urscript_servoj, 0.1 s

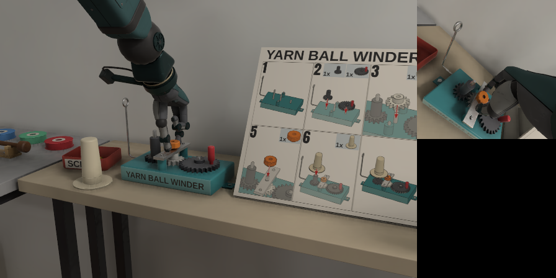R joints 13 31 102 10 0, 652 -126 820, 0 0 -100, 97 -23 0, 19, tips 13 24 124, 16 71 125, 7 45 70. Torso joints 479. Base. Camera -150 -388 1062, 94 22 -27, 22 -97 -2
servoj([0.2344, 0.5346, 1.7780, 0.1817, -0.0030])
rq_move(205)
set_thumb([0.013, 0.024, 0.124])
set_index([0.016, 0.071, 0.125])
set_middle([0.007, 0.045, 0.070])
set_torso([0.479])
set_base([0.000, 0.000, 0.0000])

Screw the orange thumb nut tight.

rq_move(223)
set_thumb([-0.002, 0.030, 0.124])
set_index([0.031, 0.065, 0.125])
set_middle([0.007, 0.045, 0.069])
